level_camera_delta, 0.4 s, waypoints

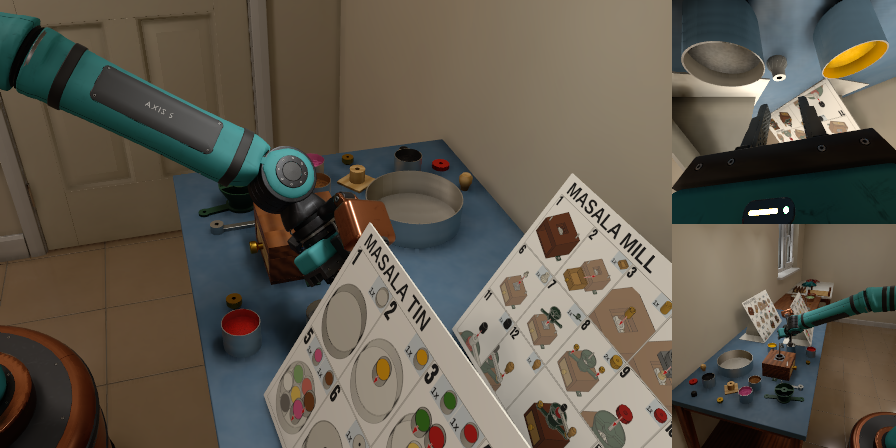R 58 670 736, 60 68 -42, 58 0 81, 40. Camera 747, 0 58 81, 100 -1 0

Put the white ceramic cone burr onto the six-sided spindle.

R505544497500500500500
